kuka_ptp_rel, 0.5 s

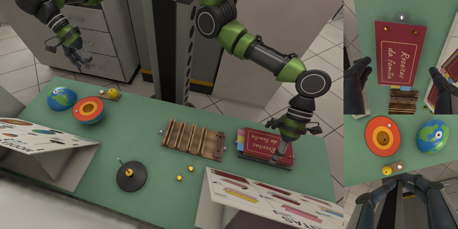R joints -2 -15 124 41 -103 103, 354 -141 193, 0 0 -100, 0 -100 0, 17, tips 0 -18 145, 12 16 146, -12 16 146. L joints 69 4 84 37 -70 115, 298 612 77, 1 -2 -100, 98 19 1, 124, tips 0 71 145, 12 -70 147, -12 -70 147. Torso joints 835. Base. Camera 684 419 653, -49 -26 -83, -45 89 -1

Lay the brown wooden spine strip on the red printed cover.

R: PTP_REL {A1 -0.14, A2 -0.01, A3 0.02, A4 -0.05, A5 0.07, A6 0.10}
R: GRIP(17.4)
L: PTP_REL {A1 -14.34, A2 -11.04, A3 10.45, A4 -5.68, A5 8.67, A6 12.74}
